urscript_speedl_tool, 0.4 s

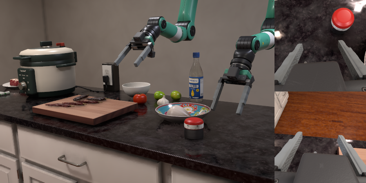R -42 115 1091, -50 54 -68, -81 0 59, 80. L 279 264 961, -41 81 -42, -72 0 70, 80. Base. Camera 352, -1 20 98, 100 4 0

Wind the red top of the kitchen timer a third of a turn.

speedl(in_tool([0.000, 0.000, 0.000, 0.00, 0.00, 0.00]), a=5) # right
rq_move(0) # right
speedl(in_tool([0.000, 0.000, 0.000, 0.00, 0.00, 0.00]), a=5) # left
rq_move(0) # left
set_base([0.027, -0.059, 0.000])
